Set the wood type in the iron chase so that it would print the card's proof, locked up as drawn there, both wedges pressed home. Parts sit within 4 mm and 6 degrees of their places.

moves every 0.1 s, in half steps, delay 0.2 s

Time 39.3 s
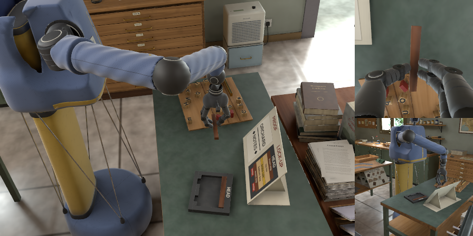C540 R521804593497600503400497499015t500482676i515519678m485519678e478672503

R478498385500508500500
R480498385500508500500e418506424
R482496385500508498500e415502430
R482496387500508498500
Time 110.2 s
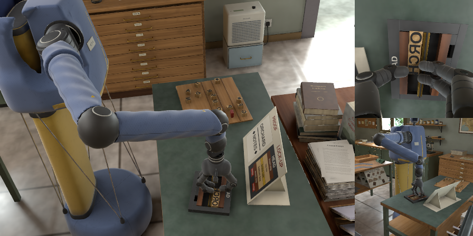C540 R518815509500600500401500517018t500478659i515519660m485519660e431682463

Rt500497500i500504500
Rm500503501
Rm500503501
Rm500503501
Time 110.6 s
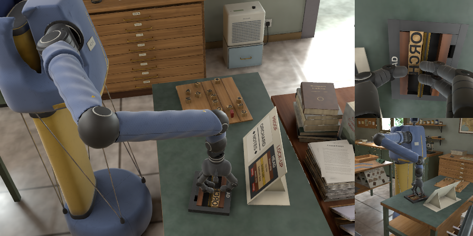C540 R518815509500600500401500517024t500475659i515522659m485521659e431682463

R496494504i500502501m500503501
R496484504i500502501m500503501
R495472514500496500500
R495464530500492500500
R491466556500486500500m500500501e516484509
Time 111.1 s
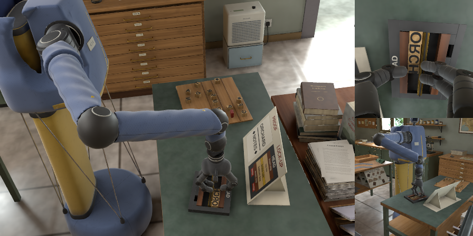C540 R517812511500600500401500515026t500475658i515523660m485524660e430682463

R488480582500480500500e533486518
R485492601500474500500m500499500e543492522
R484496613500472500500e553496529
R482496617500470500500e556494533
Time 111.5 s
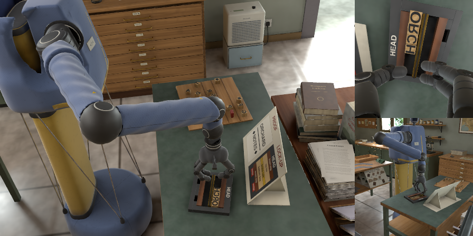C540 R515809525500600500400500502026t500475658i515524660m485524661e435679466

R480496617500470502500e562494537
R480496617502470502500e564496541
R482498619502470500500e568496547
R482498619502468500500e570498551
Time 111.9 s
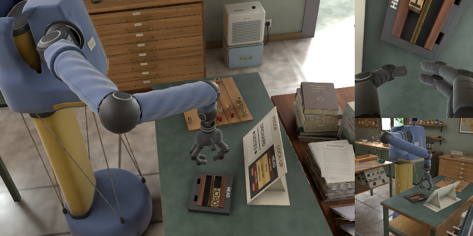C540 R511808550500600499402500480026t500475659i515524660m485523660e449677475

R482496617500468500500e569498553
R480496617500470500500e571498560
R480498617502470500500e571500568
R482496619502470500500e572498574
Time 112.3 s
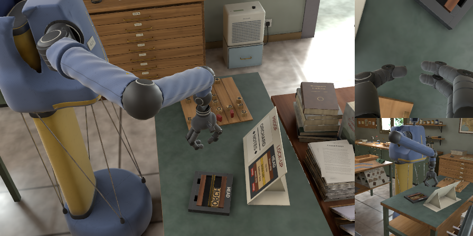C540 R507809575500600499409500458026t500475659i515524660m485523660e465675488

R482496617502470500500e570500580
R482496617502470500500
R480498617500470500500
R480496617500470500500e565504593
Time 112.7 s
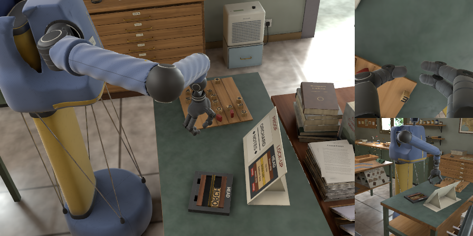C540 R504809600500600500421500439026t500475659i515524660m485523660e481674506

R480498619502470500500e561502599
R482498617502470500500e555502601
R482498617500470500500
R482496617500470500500
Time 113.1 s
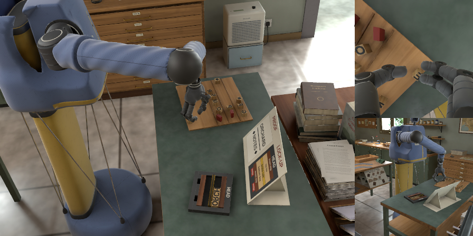C540 R500809625500600500436500423026t500475659i515524660m485523660e495674529

R480498617502470500500
R480498617502470500500e535504604
R482498617502468500500e531500610
R484496617500470500500
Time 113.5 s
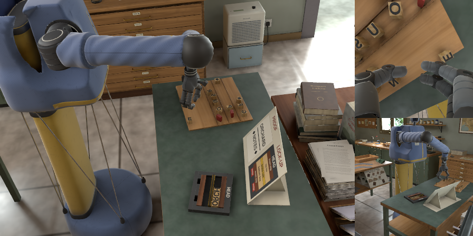C540 R495809652500600500458500409026t500475659i515524660m485523660e504675553

R480496615500470500500
R483500601502474500500
R486504581502480498500
R491508554500486498500
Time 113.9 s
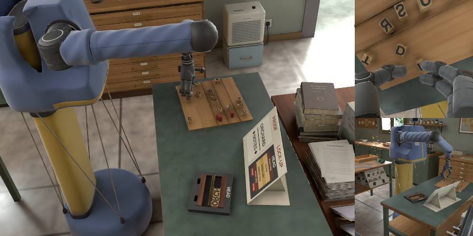C540 R492809675500600500477500403026t500475659i515524660m485523660e509676577

R495510530500492500500
R495508512
R498504504
hold
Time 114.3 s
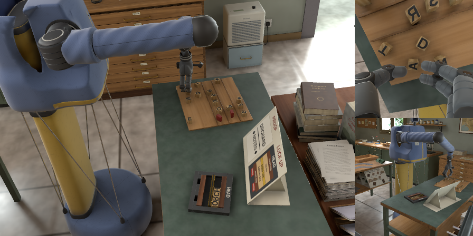C540 R491811680500600500482500402026t500475659i515524660m485523660e509678585

hold
hold
R498504502
R498512502
R498518502e502510498
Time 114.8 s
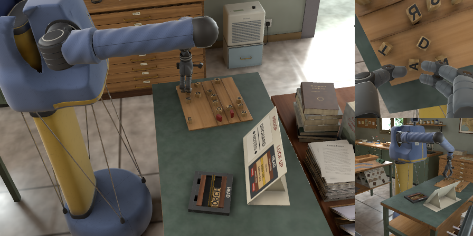C540 R491812680500600500482500402026t500475659i515524660m485523660e509678585

R498518502
R498512502500500498500
R498506502
hold
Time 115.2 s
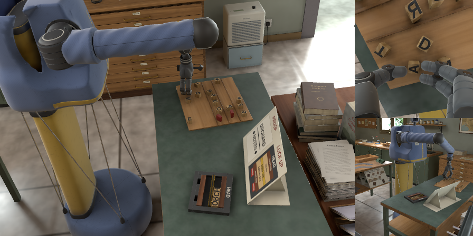C540 R491815680500600500482500402026t500475659i515524660m485523660e510680586

hold
hold
Rt500505500i500495500m500495500
hold
Ri500495500m500495500
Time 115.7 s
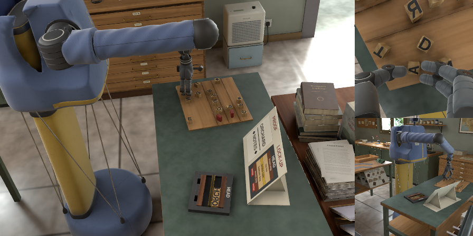C540 R491815680500600500482500402022t500477659i515522660m485521660e510680586

Rt500499500i500495500m500498500
Rt500500499i500499499m500499499
Rt500502499i500499499m500498499
R498494502t500503499
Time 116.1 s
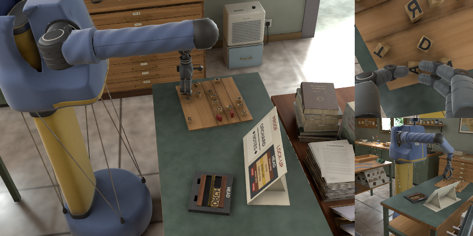C540 R491815680500600500482500402019t500477658i515519660m485519660e510680586

R498484502i500498499m500497499
R498466500t500503499
R498450496500502500500
R501446480500506500500
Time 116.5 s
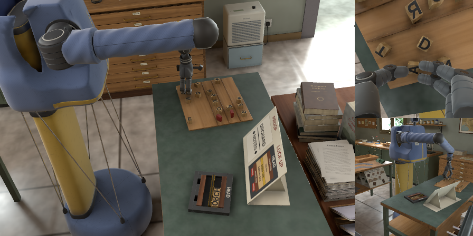C540 R491811680500600500482500402018t500478659i515519660m485519660e509678585

R504458460500512500500t500504498
R509474434500518502500
R515488409500526502500e485490403
R517498391500530500500
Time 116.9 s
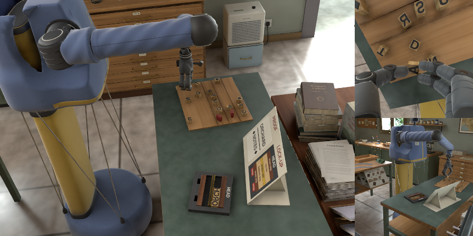C540 R492804672500600501474501403018t500478659i515519660m485519660e508673574

R516498387500532500500
R516498387498532500500
R518498387498532500500e464500386
R518498387498530500500e458498386
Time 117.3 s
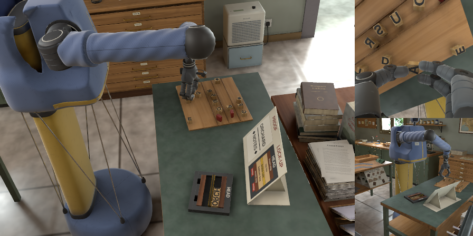C540 R497804645501600501450501413018t500478659i515519660m485519660e503672549

R518498387498530500500e452500385
R516500385498532502500e446504385
R516498387500532502500e439502389
R518496385498532500500
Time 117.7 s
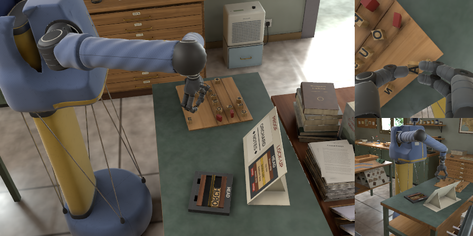C540 R501804623500600501434500425018t500478659i515519660m485519660e493672525

R518498385498532500500
R518498385498532500500
R516498385498532500500e426504408
R516496385498532500500e424502414
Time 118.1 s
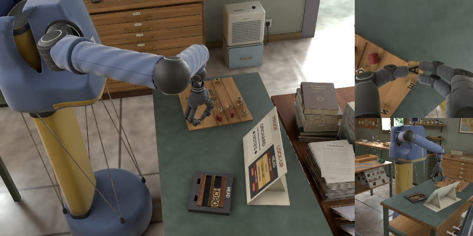C540 R505804598500600501418500443018t500478659i515519660m485519660e479673503

R518496385498532500500e424506420
R518498385498532500500e425510428
R518498387498532498500e427508436
R518498387498532498500e427510440
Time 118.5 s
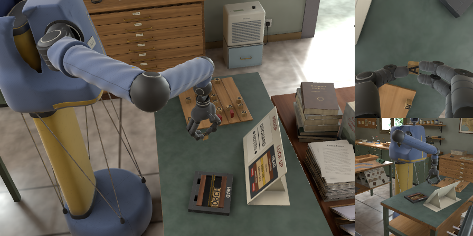C540 R510804573499600500407500464018t500478659i515519660m485519660e463674486

R518496385498532500500e429512444
R518496387498532500500e432510451
R518498387498532500500e438514457
R518498385498532500500e438514459
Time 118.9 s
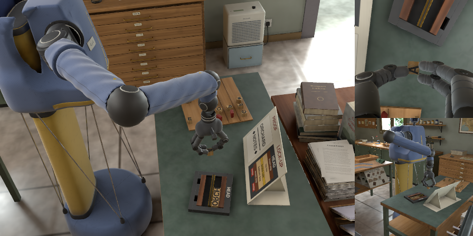C540 R515804545500600500401500490018t500478659i515519660m485519660e448675474

R515500389498530498500e446512467
R513506403498526498500e455514474
R512514422498522500500e475516485
R509520448498516500500e486514491
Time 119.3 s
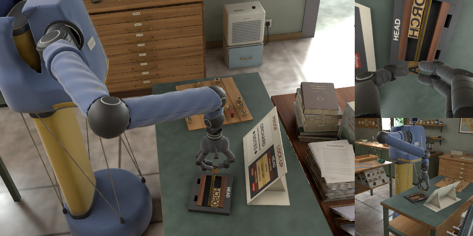C540 R518805524500600500400500509018t500478659i515519660m485519660e436678466

R503518474e494510496
R500508490498502498500
R498500500
hold
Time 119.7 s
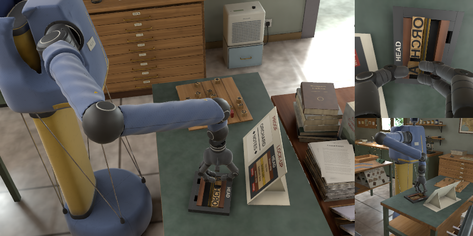C540 R520809516500600500401500516018t500478659i515519660m485519660e434680465

hold
hold
hold
hold
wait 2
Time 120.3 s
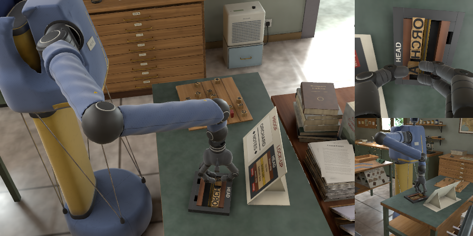C540 R520809517500600500401500516018t500478659i515519660m485519660e434680465

R498502504
R498508504
R496508502
R496506502
R494502502
R492500502
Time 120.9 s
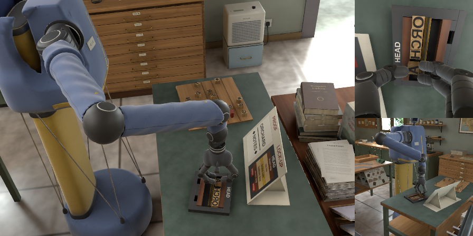C540 R520811517500600500401500516018t500478659i515519660m485519660e434681465

R492498500
R494502500
R498506498i500499500
R500508498
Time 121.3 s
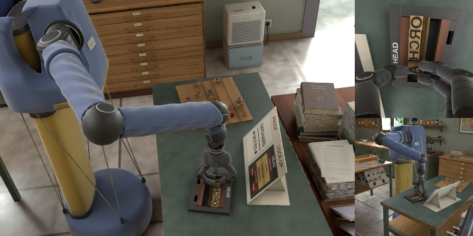C540 R518812516500600500401500516018t500478659i515519660m485519660e433681465

R500508496
R498506496
R498506498
R498504502
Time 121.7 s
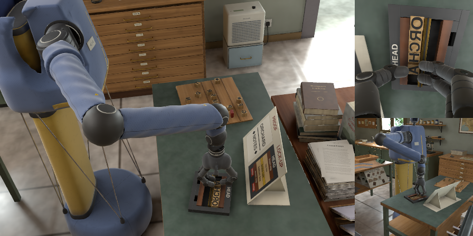C540 R519814515500600500401500516018t500478659i515519660m485519660e434682465

hold
hold
Rt500502499i500499500m500498500
Rt500500499i500500501m500499500
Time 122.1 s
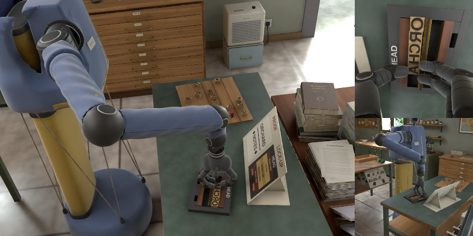C540 R519815515500600500401500516018t500478659i515519660m485519660e434682465

Rt500498500i500502500m500502500
Rt500497500i500503500m500503500
Rt500497500i500504500m500504500
hold
Ri500503501m500503501
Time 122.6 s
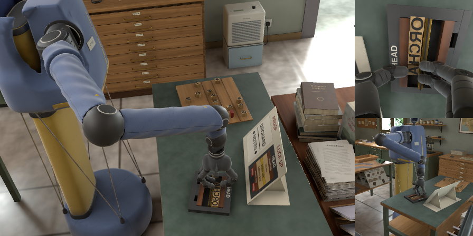C540 R519815515500600500401500516024t500475659i515521659m485521659e434682465

Ri500503501m500503501
R498492502
R498484502
R499472514500500500500
R499464530500498500500
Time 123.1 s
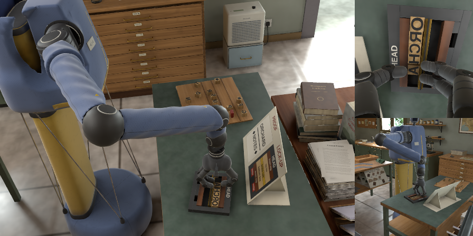C540 R519813515500600500401500516027t500474658i515524660m485524660e433682465

R499468556500494500500i500499500e523484513
R500482582500492502500e547486526
R501492602500490502500t500501500e558492533
R500496614500488500500e562496537
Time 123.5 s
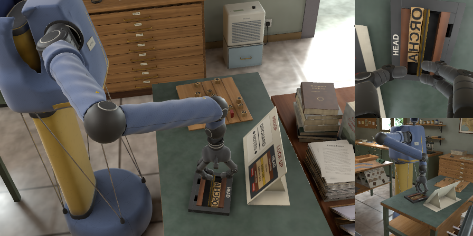C540 R519808526500600500401500513026t500474658i515523660m485524660e438679468

R500496620500486500500e566496541
R498496620500486500500e572498550
R498496622500488500500e573498554
R500496622502488500500e571498556
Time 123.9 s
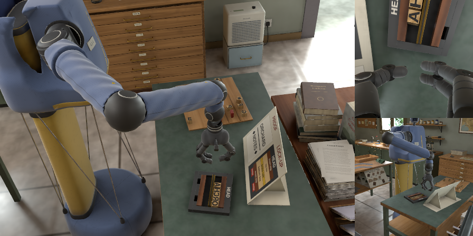C540 R519808550500600499400500503025t500475658i515523660m485524660e453677477

R500498620502486500500e571500560
R500498620502486500500e573502568
R500498620500488500500e573502572
R500496620500488500500e570504576
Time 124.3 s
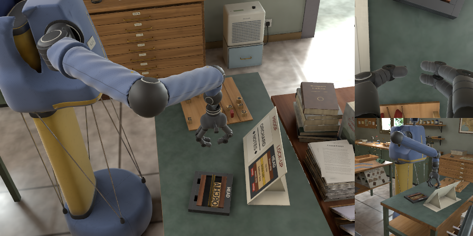C540 R519809576500600500400500494025t500475658i515523660m485524660e469676491

R500496622502486500500e568504581
R500496620502486500500e562504579
R500496620502488500500e562506589
R498496618500488500500
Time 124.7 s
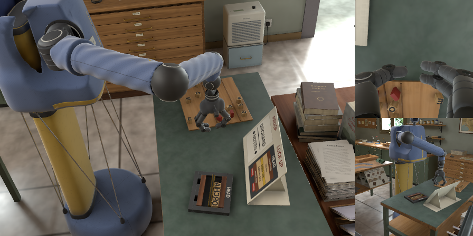C540 R519808601500600500401500484025t500475658i515523660m485524660e484676510

R498498620500488500500
R498496620502488500500
R500496622502486500500e547506598
R500496618500486498500e543502600
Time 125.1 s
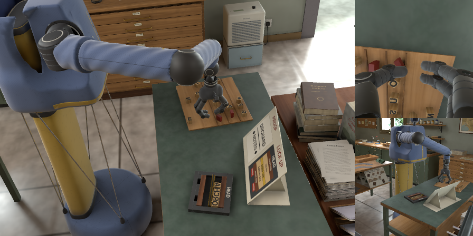C540 R519808629499600500403499475025t500475658i515523660m485524660e496678531

R500498620500488498500e539504602
R500498620502488500500e533510602
R500498620502488500500e529510604
R498498614500488498500
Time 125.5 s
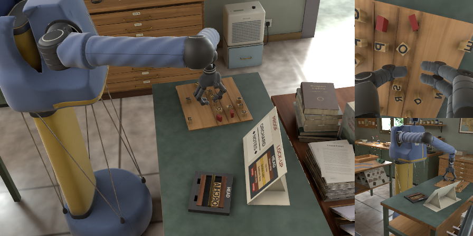C540 R519808655499600500406499465025t500475658i515523660m485524660e505678554

R499498602500488498500
R500502584502490498500
R499506558502494500500
R499510530
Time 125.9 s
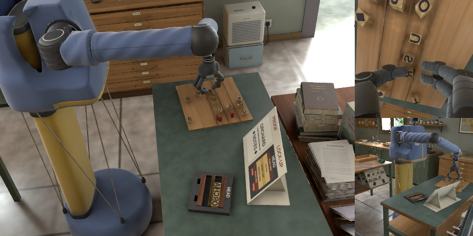C540 R519809675500600500409500458025t500475658i515523660m485524660e509679574

R497508512
R498504504500500498500
R498500502
hold
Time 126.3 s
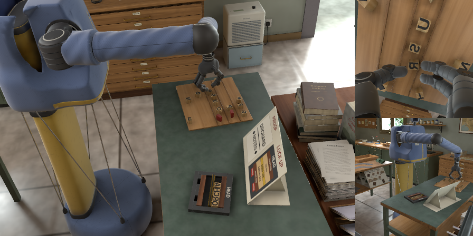C540 R519811677500600500409500458025t500475658i515523660m485524660e509681578

hold
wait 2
R498498500
hold
hold
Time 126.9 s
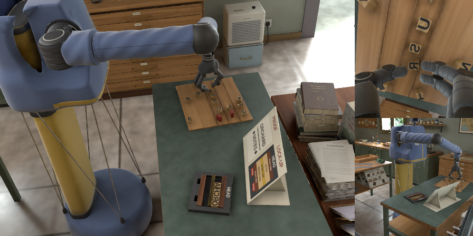C540 R519811677500600500409500458025t500475658i515523660m485524660e509681578

hold
R498506502
R498514502
R498518502
R498516502
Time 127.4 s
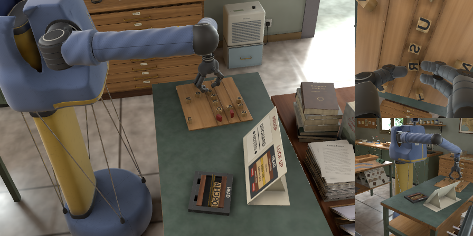C540 R519813677500600500409500458025t500475658i515523660m485524660e509683578

R498512502
R498506502
hold
hold
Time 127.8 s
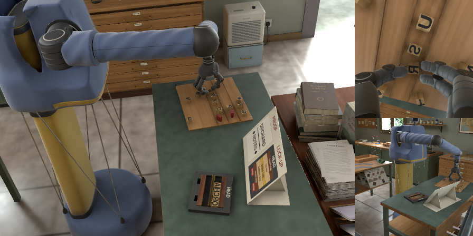C540 R519815677500600500409500458025t500475658i515523660m485524660e510685578

hold
Rt500504500i500495500m500495500
hold
Rt500504500i500495500m500495500
Rt500503500i500495500m500495500
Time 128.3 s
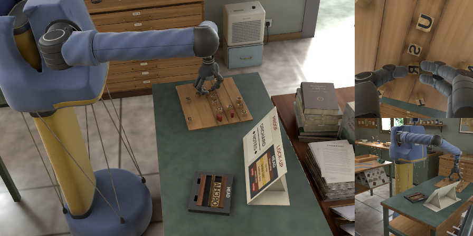C540 R519816677500600500409500458019t500478658i515520660m485520660e510685578

Rt500499500i500499500m500499500
R498500502t500501499i500498499m500498499
Rt500502498i500497498m500498498
Ri500498498
R498494502t500504499i500496499m500497499
R498484502
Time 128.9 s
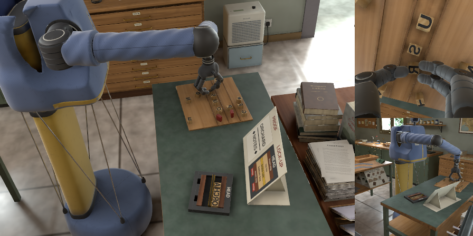C540 R519815677500600500409500458018t500478658i515519660m485519660e510685578

R498466500e498476494
R498448496e497464488
R499444482500502500500e495466476
R496458460500504502500e492476454
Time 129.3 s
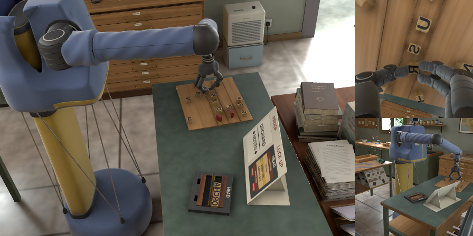C540 R519808676500600500409500458018t500478659i515519661m485519661e509680577

R499476432500508500500
R499490406500510500500
R499496390500512500500
R498498384500514502500e471498392
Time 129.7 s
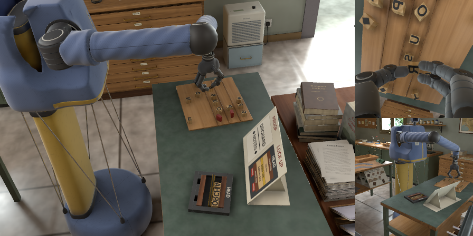C540 R519803660500600501407501463018t500478659i515519661m485519661e507676563

R496498382498514502500e467496394
R496498384498514500500e461494392
R498498384498514500500
R498498382498514500500
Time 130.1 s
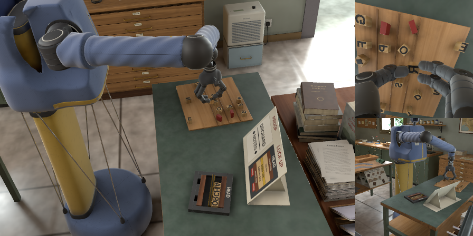C540 R519804637500600501404500472018t500478659i515519661m485519661e500675539

R498498384500512502500
R498498384500512502500e443498401
R498498382498514500500
R498496384498514500500
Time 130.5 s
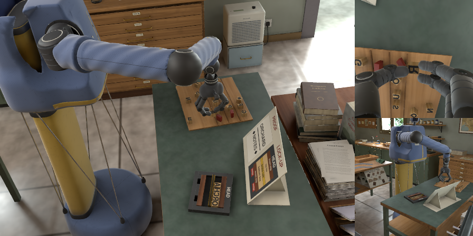C540 R519804608500600501402500483018t500478659i515519661m485519661e489674517

R498496386498514500500
R498498382498514500500e432502419
R498498382498514500500e430500422
R498498382500514500500e426504424
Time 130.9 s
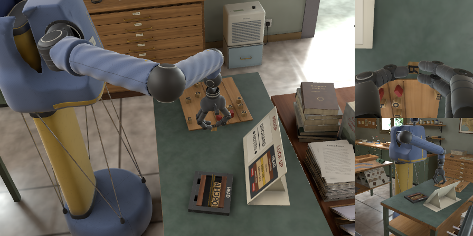C540 R520804586500600500400500492018t500478659i515519661m485519661e475675498

R500496382500512500500e425508430
R498496382498512500500e427508436
R498498382498514500500e425508438
R498498384498514500500e429512444
